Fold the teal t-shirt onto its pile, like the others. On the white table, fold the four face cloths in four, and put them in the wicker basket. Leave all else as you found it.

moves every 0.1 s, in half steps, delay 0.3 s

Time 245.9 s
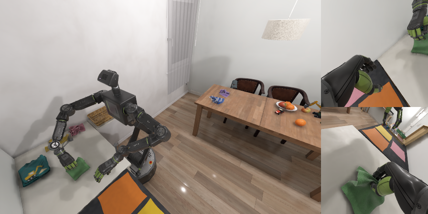C536 R319734379500600500584500445007t516540622i521563625m504562625r488558622l473559609e296650455 L396712346467591474571542556051t515486625i521420625m504420626r487420622l472417610e500650383

R499450502
R501450503
R501452503
R501458503
R501470503
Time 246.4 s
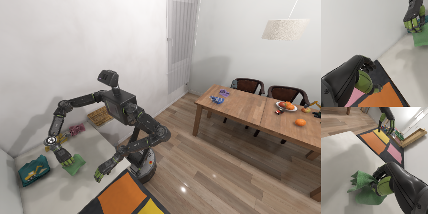C536 R318720379500600500584500445007t516540622i521563625m504562625r488558622l473559609e294641457 L396712346467591474571542556051t515486625i521420625m504420626r487420622l472417610e500650383

hold
R499494502
hold
hold
hold
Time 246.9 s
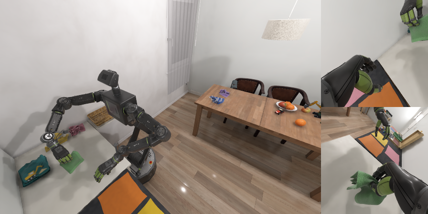C536 R319712379500600500584500445007t516540622i521563625m504562625r488558622l473559609e294636459 L396712346467591474571542556051t515486625i521420625m504420626r487420622l472417610e500650383

hold
hold
hold
hold
hold
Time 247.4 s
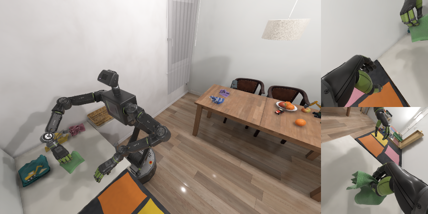C536 R319712379500600500584500445007t516540622i521563625m504562625r488558622l473559609e294636459 L396712346467591474571542556051t515486625i521420625m504420626r487420622l472417610e500650383

hold
hold
hold
hold
hold
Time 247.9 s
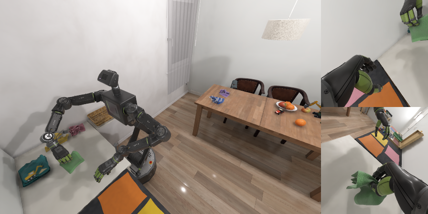C536 R319712379500600500584500445007t516540622i521563625m504562625r488558622l473559609e294636459 L396712346467591474571542556051t515486625i521420625m504420626r487420622l472417610e500650383

hold
hold
hold
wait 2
R491498520491506488500
R482496538484512477500
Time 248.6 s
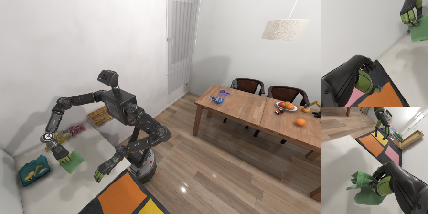C536 R319712379500600500584500445007t516540622i521563625m504562625r488558622l473559609e294636459 L396712346467591474571542556051t515486625i521420625m504420626r487420622l472417610e500650383

R476496549481518473500
R477494547481518473500
R478494545483520474500
R480496546483522474500
R480498546485524475500t502513495
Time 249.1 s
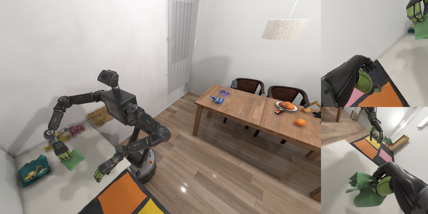C536 R316711385515598489577481439007t515541622i521563625m504563625r488558622l473559609e286640470 L396712346467591474571542556051t515486625i521420625m504420626r487420622l472417610e500650383

R479498548486524476500
R479496548487526479500
R481496549487528479500
R481496549489530480500
R481496549492530482500
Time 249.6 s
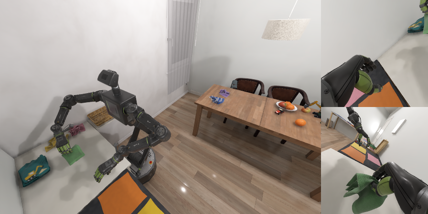C536 R311710396532590470555456429007t515541622i521563625m504563625r488558622l473559609e279650494 L396712346467591474571542556051t515486625i521420625m504420626r487420622l472417610e500650383

R481494549494532483500
R483494550496534484500
R483496550497534485500
R482496552499534486500
R480494551503534488500
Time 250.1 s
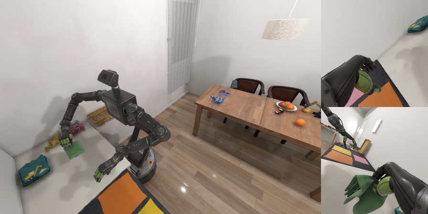C536 R305709408535581453525443421007t514541622i521563625m504563625r488558622l473559609e279657517 L396712346467591474571542556051t515486625i521420625m504420626r487420622l472417610e500650383

R482492552505534487500
R482492552507534488500
R482494552510532490500m500494498
R486496545512526491500
R489496540513522494500
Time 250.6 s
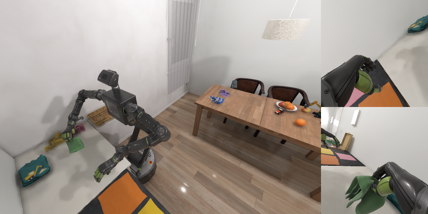C536 R300708422529578444491444418007t513541622i521563625m504563625r488558622l473559609e285658537 L396712346467591474571542556051t515486625i521420625m504420626r487420622l472417610e500650382

R492498537513522494500
R498504543516524493500t505514495
R503508550520526493500
R506508554522526494500
R508510558527524493500e511442513 Le500502500
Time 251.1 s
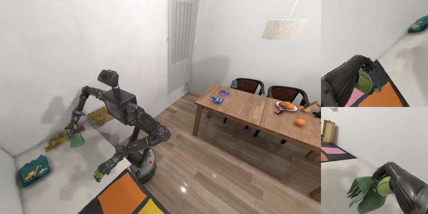C536 R296708433522583448468456416007t512541622i521562625m504563625r488559622l473559609e291653549 L396712346467591474571542556051t515486625i521420625m504420626r487420622l472417610e500650382

R508512558529522494500e509438505
R507514555532518493500
R507512552532516493500m500494498
R507512552534514494500
R505512551535510495500r500498499
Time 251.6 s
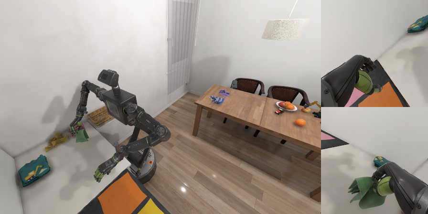C536 R297711449517592465447478418007t511540622i521561625m504563625r488559622l473559609e294639553 L396712347467591474571542556051t515486625i521420625m504420626r487420622l472417610e500651383

R505512551536508493500t506516494i500490497l500499500
R506512550536506493500
R504512549536502493500
R505512547537500492500i499490497m500494498
R503512546537500492500r500498500
